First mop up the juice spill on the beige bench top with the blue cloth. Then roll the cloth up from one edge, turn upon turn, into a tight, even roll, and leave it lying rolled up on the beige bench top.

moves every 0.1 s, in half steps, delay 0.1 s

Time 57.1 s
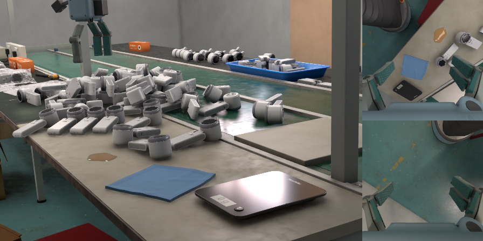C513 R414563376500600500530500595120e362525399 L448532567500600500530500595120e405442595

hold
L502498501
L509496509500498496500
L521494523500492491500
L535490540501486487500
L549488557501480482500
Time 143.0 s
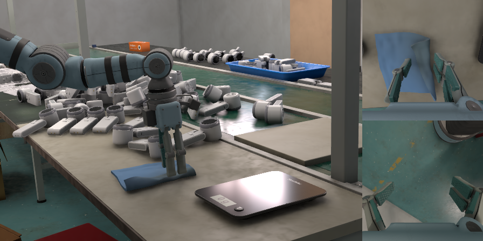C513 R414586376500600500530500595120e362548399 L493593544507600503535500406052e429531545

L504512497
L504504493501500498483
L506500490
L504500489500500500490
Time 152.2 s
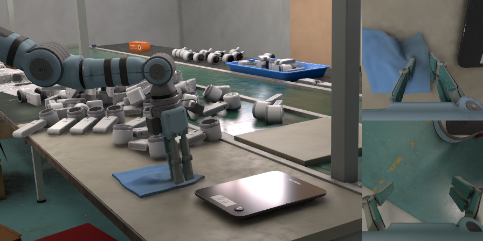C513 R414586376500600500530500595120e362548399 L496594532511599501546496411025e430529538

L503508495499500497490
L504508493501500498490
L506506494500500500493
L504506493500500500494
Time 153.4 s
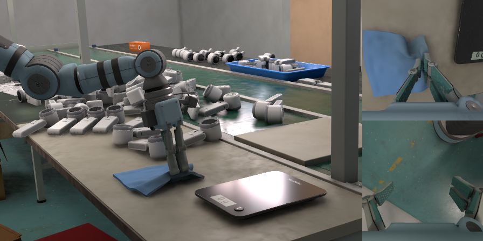C513 R414586376500600500530500595120e362548399 L493584539522595481542472414004e422540552

L470446559467504493500
L479466538480504496500
L490486515
L497496501497502501500
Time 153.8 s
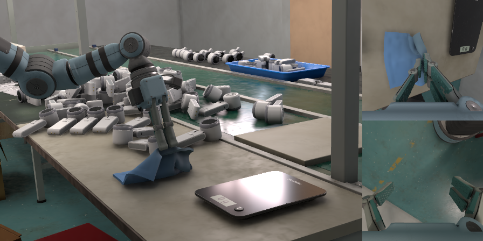C513 R414586376500600500530500595120e362548399 L489579546525592469540461417004e416540567

L501498498
hold
L500500500499500502500
hold
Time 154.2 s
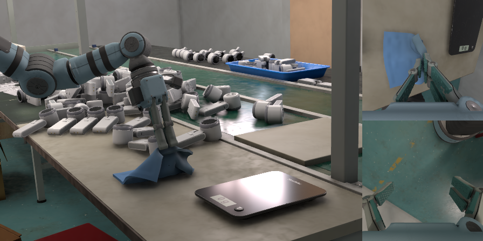C513 R414586376500600500530500595120e362548399 L489578546524592468540461417004e417540567

hold
hold
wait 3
L487508527487502495500
L474516554474502493500
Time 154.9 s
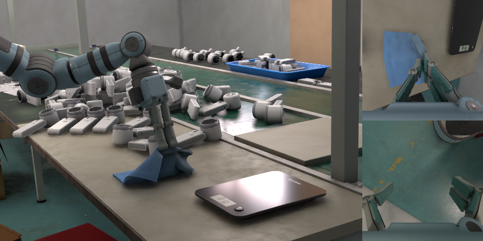C513 R414586376500600500530500595120e362548399 L488579547525591466539458418004e415540570

L469522568468502491500
L470530566468502491500
L475536557475500491500
L479536546482500492500
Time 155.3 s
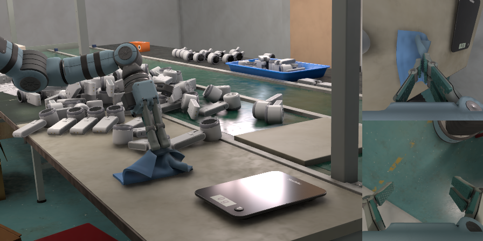C513 R414586376500600500530500595120e362548399 L482585560530580447535440428004e406538584

L487524527490500494500
hold
hold
hold
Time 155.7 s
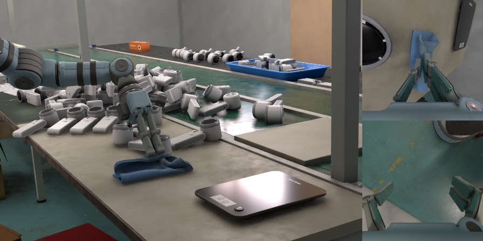C513 R414586376500600500530500595120e362548399 L481588564532576444533435431004e404538586

hold
hold
hold
hold
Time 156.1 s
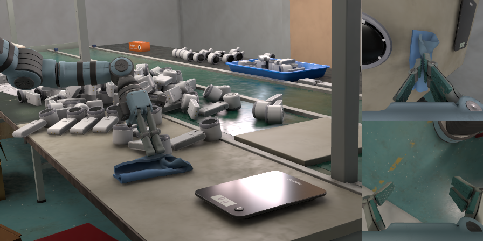C513 R414586376500600500530500595120e362548399 L481588564532576444533436431004e404538586

L510502483
L519508465
L526512457
L525512459
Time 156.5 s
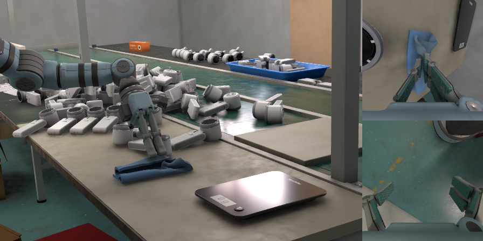C513 R414586376500600500530500595120e362548399 L484590558532576444533436431004e407539581

L523512462
L520510468500500500510
L514502478
L505492491503500499520
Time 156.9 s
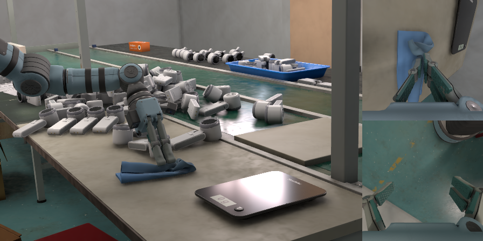C513 R414586376500600500530500595120e362548399 L488591552531576444533436431014e411540575

L497486501508500502500
L494480506514498508519
L490476510523498513500
L487472511531500515515
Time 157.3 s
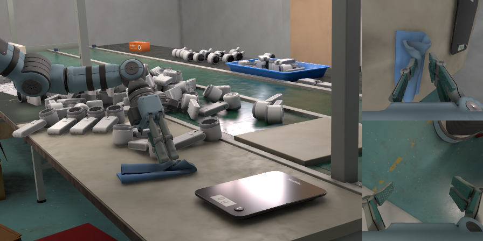C513 R414586376500600500530500595120e362548399 L488588552529581450536442427041e411540575

L485470506533500518500
L485472494533500523508
L488480480533498523500
L492490468533500523504
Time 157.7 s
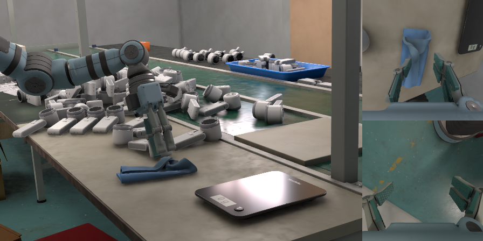C513 R414586376500600500530500595120e362548399 L485582552516595473543469415056e416539569

L495500468534500521500
L499504472533500518500
L498504483523500513500
hold
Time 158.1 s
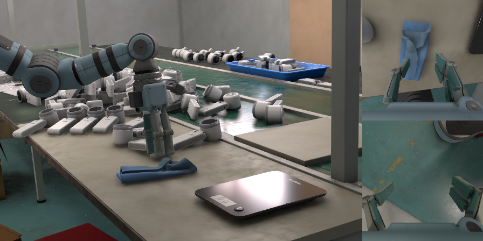C513 R414586376500600500530500595120e362548399 L484583546503600493546492412060e423537554

hold
hold
L500500500499458502500
L500500500497414505500
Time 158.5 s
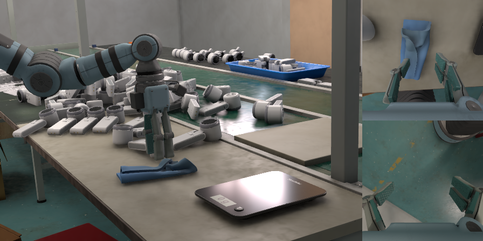C513 R414586376500600500530500595120e362548399 L484583546503600494548493412060e423537554

L500500500496390507500
R500500500 L500498500496388507500
L500498500496388507500
L500500500496390507500
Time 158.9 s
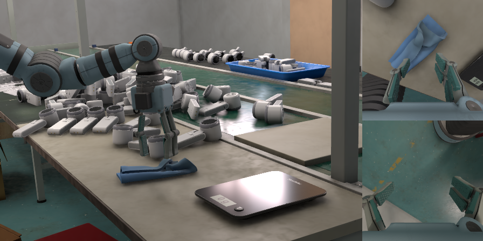C513 R414586376500600500530500595120e362548399 L484583546503600494598496479060e423537554

L500500500496390507500
L500500500496390507500
L500500500496392507500
L498500499496390507500
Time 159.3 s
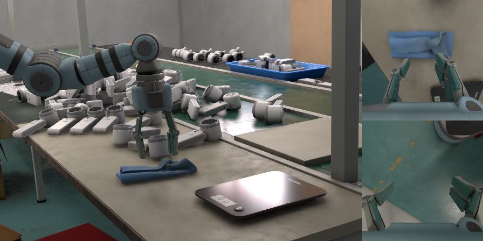C513 R414586376500600500530500595120e362548399 L484583546503600493584501555060e423537554

L498500499498392508500
L500500500498390508500
L500498500496388507500
L500498500497390505500
